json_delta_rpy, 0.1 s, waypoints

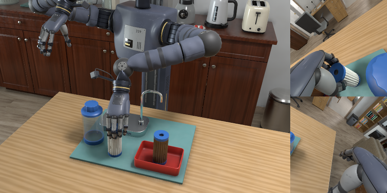R 509 -101 310, 0 0 -100, 100 0 0, 96, tips 15 -12 123, 21 106 124, 4 106 125, -13 107 122, -28 104 102. L 608 249 116, 0 0 -100, -91 -42 0, 42, tips 16 -23 124, 21 -80 125, 4 -80 125, -12 -73 122, -28 -75 109. Camera 1267 780 760, -73 -45 -51, -54 84 3

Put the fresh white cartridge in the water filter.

{"right": {"position": {"x": 0.6, "y": 0.3, "z": 0.3}, "rotation": {"roll": 0.0, "pitch": 0.0, "yaw": 0.2}}, "left": {"position": {"x": 0.1, "y": 0.0, "z": 9.7}, "rotation": {"roll": 0.0, "pitch": 0.3, "yaw": 0.6}, "grip": 0.29, "thumb": {"thumb_x": 2.8, "thumb_y": -35.0, "thumb_z": -13.1}, "index": {"index_x": -1.0, "index_y": 24.6, "index_z": -5.0}, "middle": {"middle_x": 0.8, "middle_y": 16.7, "middle_z": -3.8}, "ring": {"ring_x": 0.0, "ring_y": 1.7, "ring_z": 0.0}, "little": {"little_x": 0.0, "little_y": 1.7, "little_z": 0.1}}}
